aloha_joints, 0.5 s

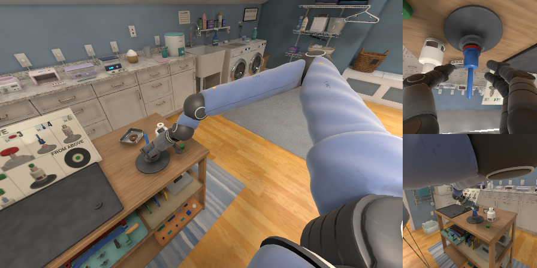R joints 98 48 -106 134 -45 -39 39, 706 -58 913, 62 39 -67, -54 84 -1, 70, tips 0 -47 177, 15 45 178, -15 46 178. Torso joints 603. Camera 133 -42 1429, 69 -32 -65, -42 -91 0
[1.711, 0.829, -1.852, 2.344, -0.778, -0.684, 0.680, 0.46, 0.000, -0.047, 0.177, 0.015, 0.045, 0.178, -0.015, 0.046, 0.178, 0.603]

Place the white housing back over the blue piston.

[1.891, 0.774, -1.873, 2.152, -1.027, -0.232, 0.281, 0.57, 0.000, -0.056, 0.177, 0.015, 0.054, 0.178, -0.015, 0.054, 0.178, 0.604]
